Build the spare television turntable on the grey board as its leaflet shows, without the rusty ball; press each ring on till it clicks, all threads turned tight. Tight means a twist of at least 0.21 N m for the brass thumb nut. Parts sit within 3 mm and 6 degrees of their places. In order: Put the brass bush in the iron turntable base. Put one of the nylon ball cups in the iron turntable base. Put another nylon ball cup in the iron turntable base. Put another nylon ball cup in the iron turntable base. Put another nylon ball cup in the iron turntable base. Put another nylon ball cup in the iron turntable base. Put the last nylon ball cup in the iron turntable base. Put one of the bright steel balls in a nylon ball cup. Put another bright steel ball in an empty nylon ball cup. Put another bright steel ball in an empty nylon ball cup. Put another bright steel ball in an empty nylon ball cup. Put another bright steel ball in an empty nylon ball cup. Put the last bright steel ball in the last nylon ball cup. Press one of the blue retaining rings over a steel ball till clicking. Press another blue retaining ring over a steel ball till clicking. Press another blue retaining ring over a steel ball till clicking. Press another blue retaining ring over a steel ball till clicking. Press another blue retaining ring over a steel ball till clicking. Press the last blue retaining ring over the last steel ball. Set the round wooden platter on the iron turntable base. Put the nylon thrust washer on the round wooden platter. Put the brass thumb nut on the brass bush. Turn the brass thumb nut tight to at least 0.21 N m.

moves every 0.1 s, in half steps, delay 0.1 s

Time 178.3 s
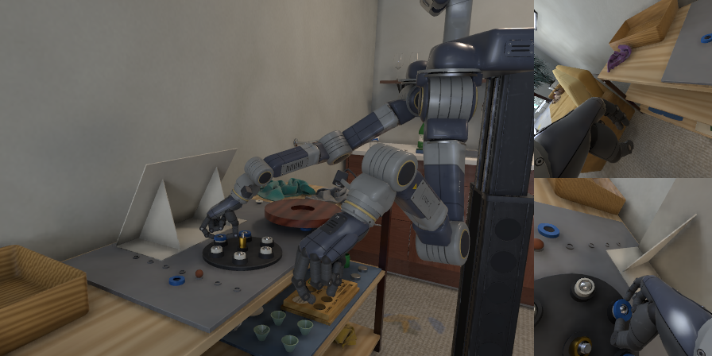C512 R465605526500600500400500503020t517522606i517570608m506544566r490541560l478540554e556540570 L522579401500600501593499537026t514474625i523433626m507433626r491460566l479461559e594574447

Rt500498500i500502500
Rt500497500i500503500
Ri500503500
Ri500502500
R503490501i499501500m500500504r500500502l500499502
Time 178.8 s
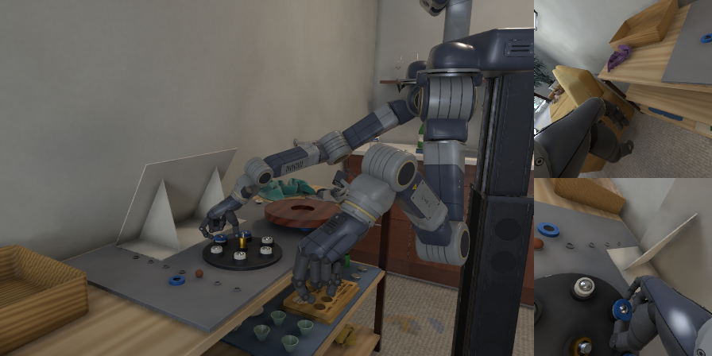C512 R465605526500600500400500503024t517519607i517574608m506544566r490541560l478540554e556540570 L522579401500600501593499537026t514474625i523433626m507433626r491460566l479461559e594574447

R504478501m500500506r500500503l501498503
R503476501t500508500i500491500m500500507r500499506l501499505
R503486501t500506500i500499499
Rt500503499i501497498m500500501r500500501l500501501
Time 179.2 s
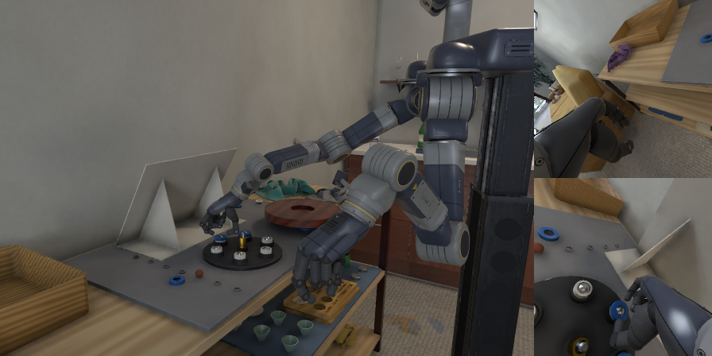C512 R465602526500600500400500503018t517523607i517569608m506543573r490540565l479539558e556540572 L522579401500600501593499537026t514474625i523433626m507433626r491460566l479461559e594574447

Rt500502500i500495500m500500501r500500501l500500501
R503500501i500496501
Rt500502500i500496501
R503502501t501503500i501497500
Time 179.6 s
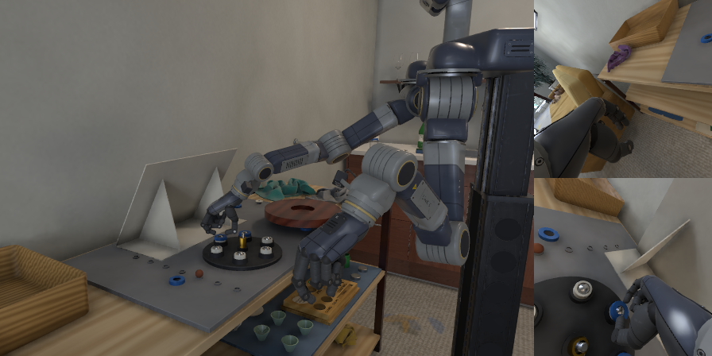C512 R465602526500600500400500503013t517527607i517566608m506543575r490540566l479539560e556540572 L522579401500600501593499537026t514474625i523433626m507433626r491460566l479461559e594574447

Rt501503500
R504506501t500503500i500498500
R503514501t500501499i500497499m500500499r500500499l500500499
R503518501t500501500i500499500r500501500l501500500
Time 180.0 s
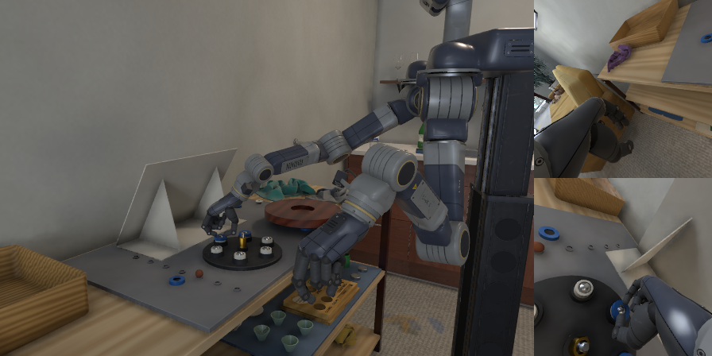C512 R465603526500600500400500503009t517530606i518563607m506543575r490540566l479539560e556540571 L522579401500600501593499537026t514474625i523433626m507433626r491460566l479461559e594574447

R505526503t500502499i500498499r500500499
R506528504t501505499i501495499m500500497r500500497l500501498
R506528504t501506498i501493498l500500497
Rt501505500m500500497r500500497
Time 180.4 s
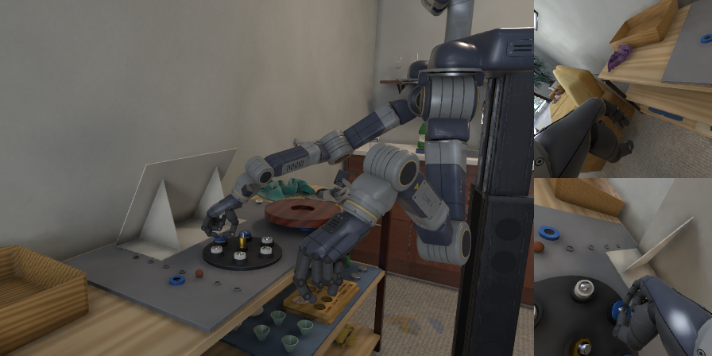C512 R465604526499600499400499503003t517533603i519559604m506543571r490540563l479539557e556540570 L522579401500600501593500537026t514474625i523433626m507433626r491460566l479461559e594574447

Rt501502501i500497501m500500497r500500497l501500498
Rt501499503i500501503m500500497r500500497l501501498
Rm500500497r500500497l500500498
Rm500500497r500501498l500500498 Li500499500
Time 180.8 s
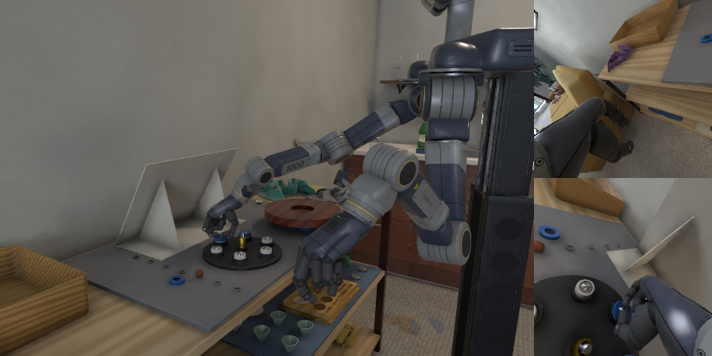C512 R465604526499600499400499503000t517535602i519557603m506543568r491540560l479540555e556540570 L522579401500600501593500537026t514474625i523433626m507433626r491460566l479461559e594574447

Rm500501498l500501499 Lt501505501i500492502m499505497
Rl500501499 Lt500518502i497479502m498518482
Rr499501500 Lt500530500i496469499m499521466
Lt500531497i493472496m501514462
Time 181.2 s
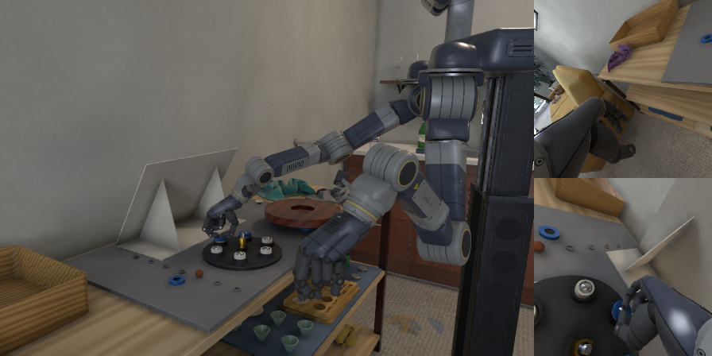C512 R465604526499600499400499503001t517535602i520557603m506544566r490541559l479540553e556540570 L522579401500600501593500537045t515491627i521411628m505452605r491460566l479461559e594574447

Lt500521496i494483496m501504471
Lm501501485
Lm500501493
Lt501501500
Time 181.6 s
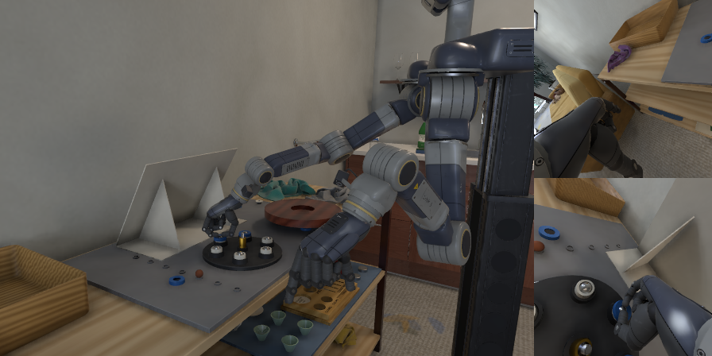C512 R465604526499600499400499503001t517535602i520557603m506544566r490541559l479540553e556540570 L522579401500600501593500537071t514511623i515395624m506456576r491460566l479461559e594574447

Rt501497503i499503504m500500501
hold
R506518506m500500501l500500501 L489500510500502500500t500497501i500503501
R506506506t501497503i499505504m500500503r500500502l500500502 L464500533500508500500
R506490506t500496503i498507504m500499504r500500504l501498503 L443498552500512500500t500495501i500505501
